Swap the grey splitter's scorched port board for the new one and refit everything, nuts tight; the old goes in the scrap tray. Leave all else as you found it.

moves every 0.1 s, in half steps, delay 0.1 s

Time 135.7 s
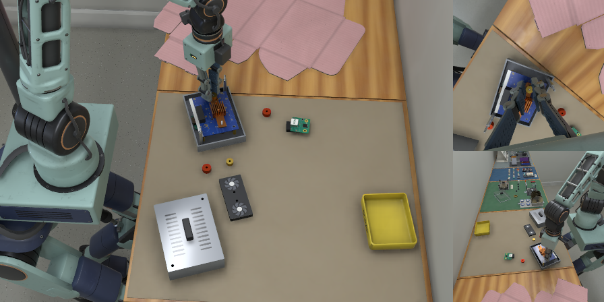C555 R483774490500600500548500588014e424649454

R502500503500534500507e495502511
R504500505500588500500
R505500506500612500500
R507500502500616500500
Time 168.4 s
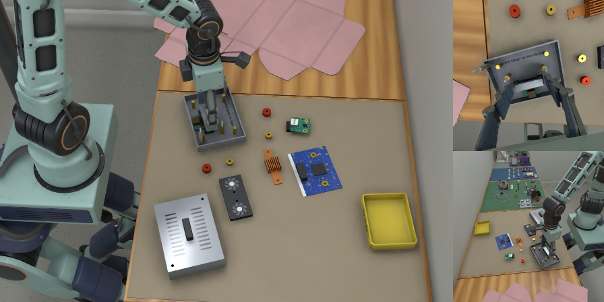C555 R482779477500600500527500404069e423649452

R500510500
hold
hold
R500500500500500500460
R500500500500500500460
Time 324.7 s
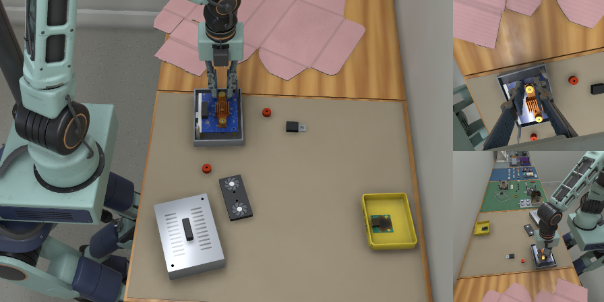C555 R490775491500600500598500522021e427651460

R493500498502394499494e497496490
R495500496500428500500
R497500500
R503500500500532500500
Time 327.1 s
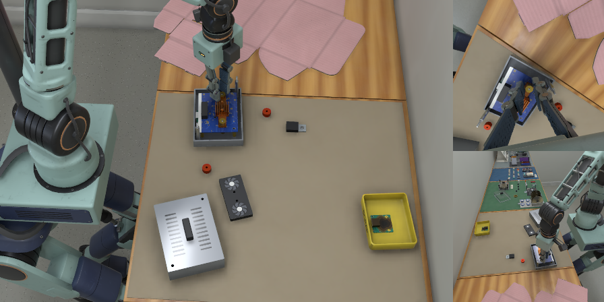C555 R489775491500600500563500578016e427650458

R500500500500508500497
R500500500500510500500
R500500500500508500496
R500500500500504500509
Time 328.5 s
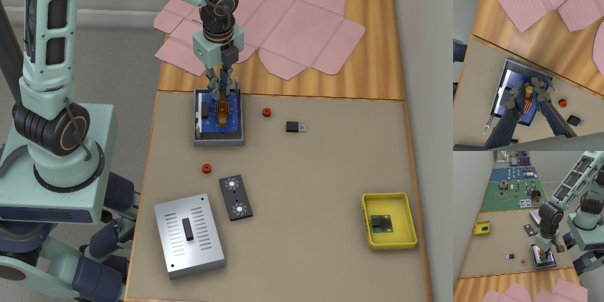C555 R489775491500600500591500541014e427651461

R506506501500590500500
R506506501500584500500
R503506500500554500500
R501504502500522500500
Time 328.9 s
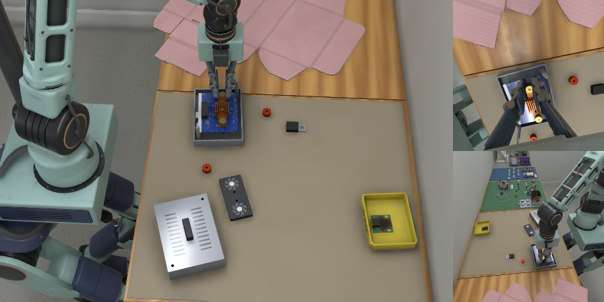C555 R490775491500600500599500490014e427652463

R500504500
hold
R500504500502504499500
R500504500502514499500
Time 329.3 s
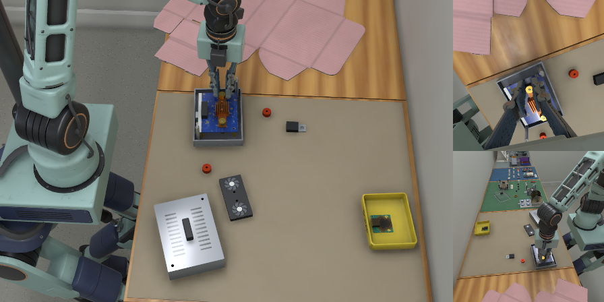C555 R490775492500600500599500486014e427652463

R503504500500524500500
R501504502500520500500
hold
hold
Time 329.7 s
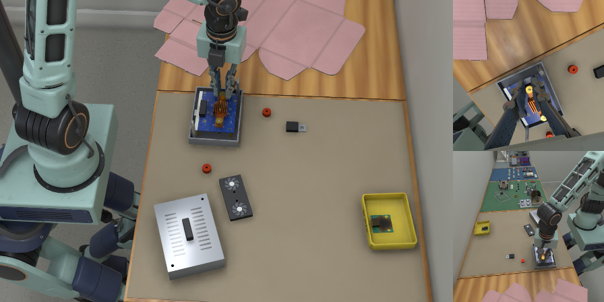C555 R491775492500600500597500474014e427652463

R500502500
R500498500500502500510
R500498500500502500507
hold
hold
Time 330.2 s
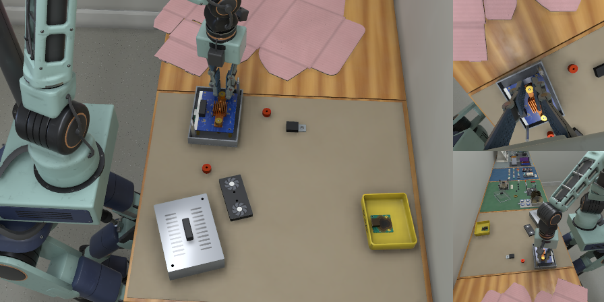C555 R490775492500600500596500473022e426652463

hold
hold
R500478500
R500456497
R500444493500498500500
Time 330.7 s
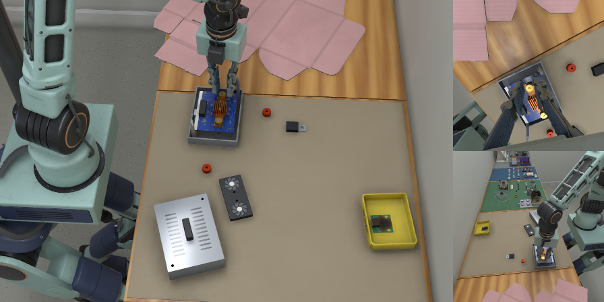C555 R491770491500600500596500473022e425650460

R501450484500496500540
R505472459498490501540
R508496430498484501540
R510512413500480500535
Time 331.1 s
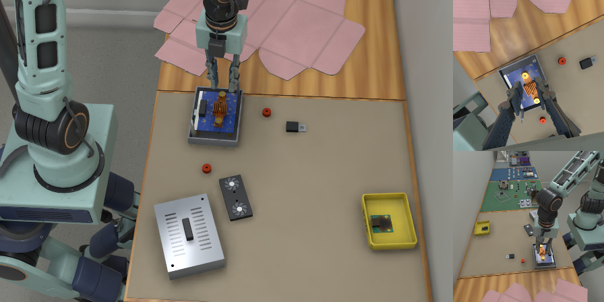C555 R492764480500600500598500482047e422649452

R510518408500478500500
R511522407500478500500
R511522407498478501500
R510520408498480501500e509500498
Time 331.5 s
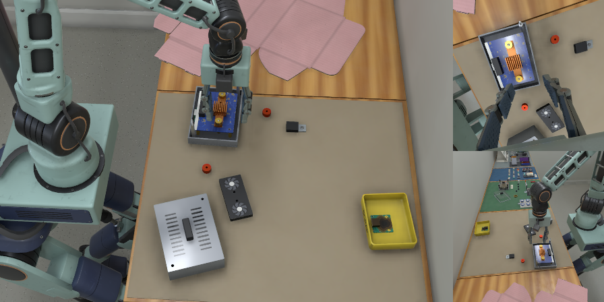C555 R494768463500600501600500497063e423648447

R510522408499478498500e512500503
R511522410499478498500e517502503
R511522407497478500500
R511520407498478501500
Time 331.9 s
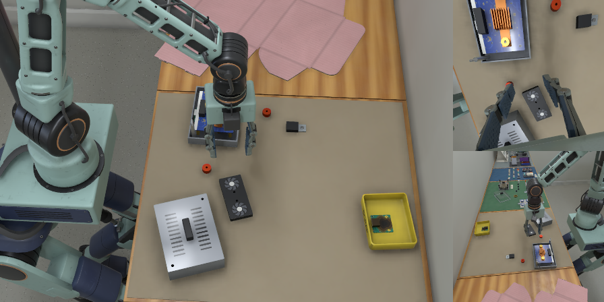C555 R497773440500600500599500515063e427649448

R509520414498480501500
R509516431499484498500
R507510452499488498500
R504504475
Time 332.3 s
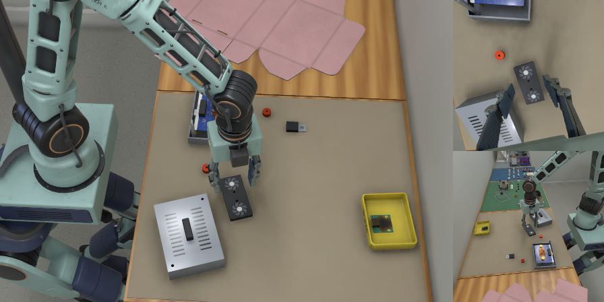C555 R498776427500600501597500525063e433650448

hold
hold
R500522500499500498497
R503540500
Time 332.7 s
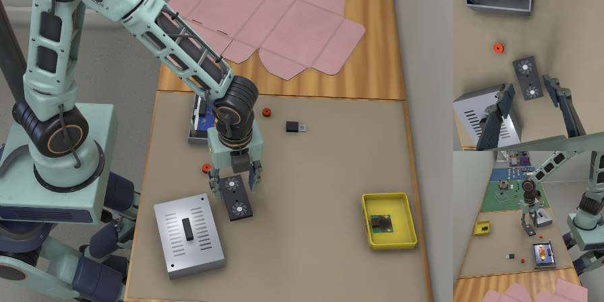C555 R498779426500600500597500526061e435651448

R503538500
R500524500
R497512500
hold
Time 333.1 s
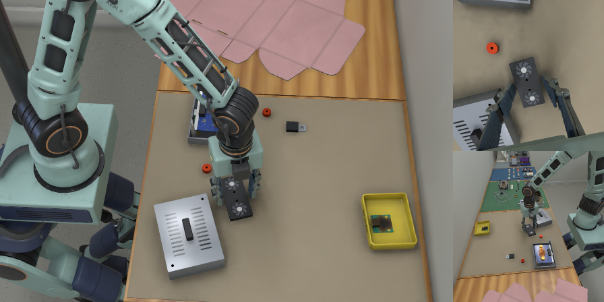C555 R498784426500600500597500525060e440652450

hold
R501500502500500500460
R500500500500500500460
R500500500500500500460
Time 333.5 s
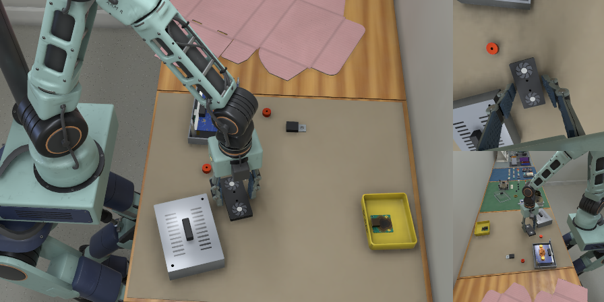C555 R498784426500600500597500525049e440652450

R502500499500500500460
R502500499500500500490
R500500500500500500490
R498500501500500500490
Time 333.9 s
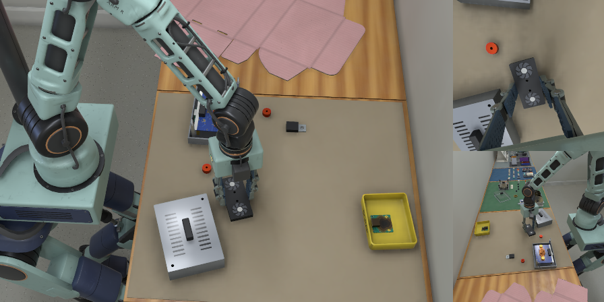C555 R498784426500600500597500525048e440652450

hold
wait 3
R497480517500502500500
R494462539500506500500
R489454565500512500500
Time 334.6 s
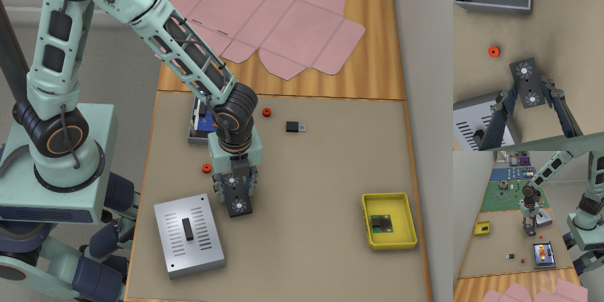C555 R498779430501600500597499524048e435651449

R486456585500516500500
R484456596501518502500
R483456599501520502500
R483462599501520502500
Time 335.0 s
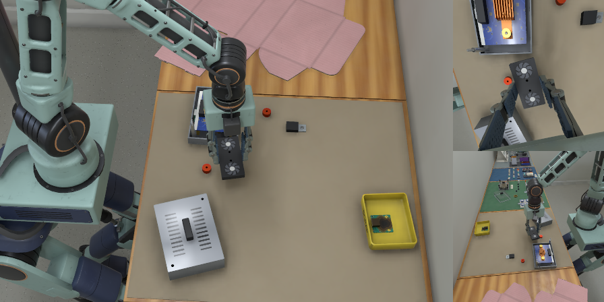C555 R494770450500600499599500511048e423648445

R482470600501520502500
R481482603501520502500
R483492602503518500500
R486502582503516500500e500504530
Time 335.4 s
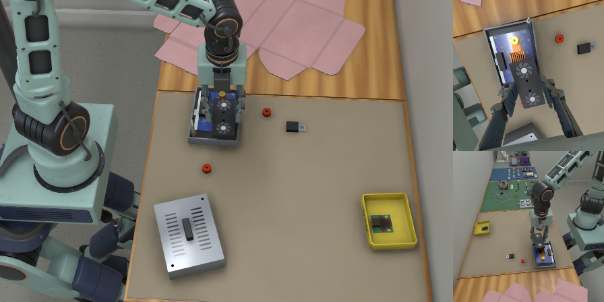C555 R490765472500600499600500496048e421648447

R490504557502512499500
R495502531
R499500508
R500500500501500502500
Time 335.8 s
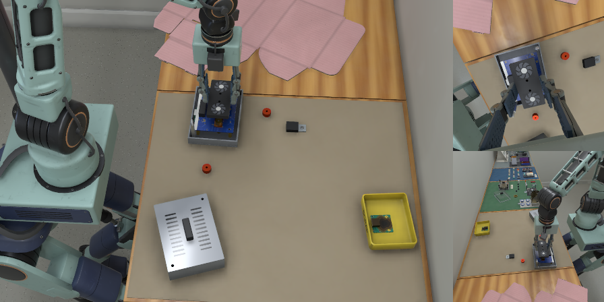C555 R489766480500600500600499491048e421648451

hold
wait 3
R502500499
hold
R502500499
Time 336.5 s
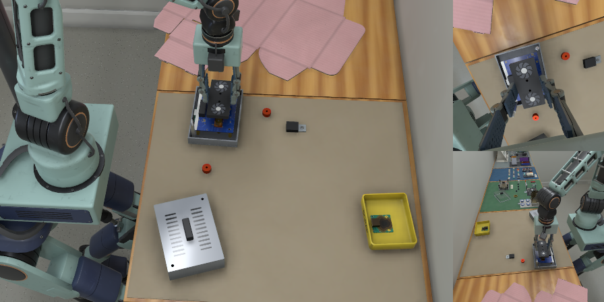C555 R489766480500600500600500491048e421648451

hold
hold
R499506498
R500512497
R502514499
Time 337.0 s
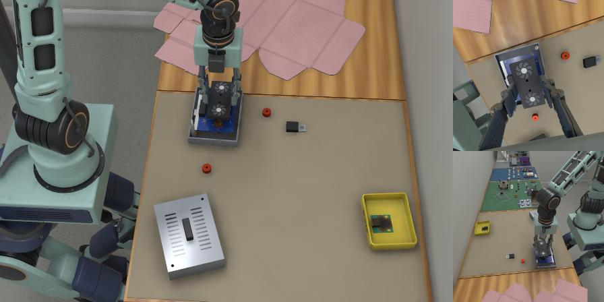C555 R489767480500600500600500491048e422648452

R500512500
R500510500
R500510500
R500510500
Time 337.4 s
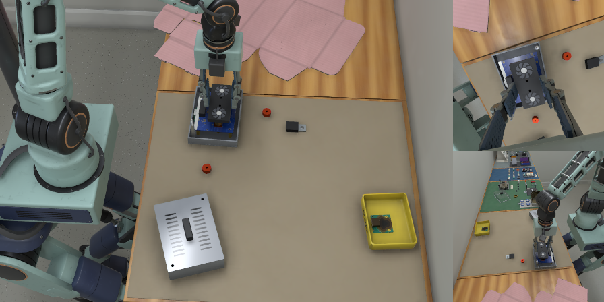C555 R489770480500600500600500491048e423649453

R500508500
R500504500
hold
hold
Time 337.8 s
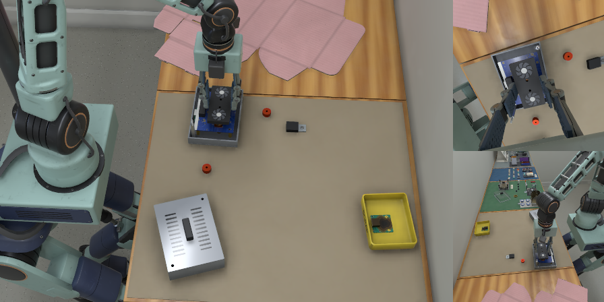C555 R489771480500600500600500491048e423649454

R500508500
R500514500
R502520499
R502524499
R502528499
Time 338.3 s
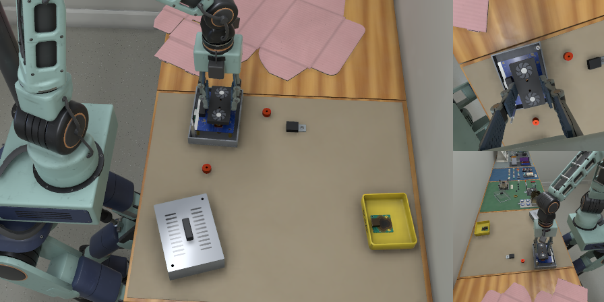C555 R489771480500600500600500491048e423649455

hold
hold
R502520499
R502510499
R502504499
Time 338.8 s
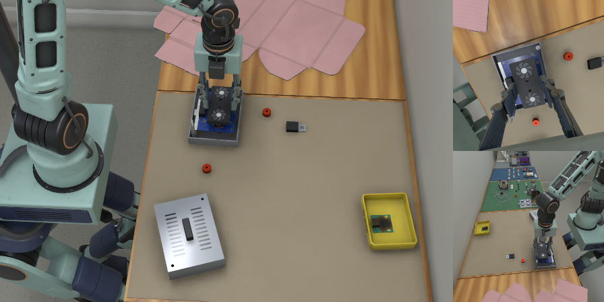C555 R489771480500600500600500491048e423649454

R502498499
R502494499
R500492500
hold
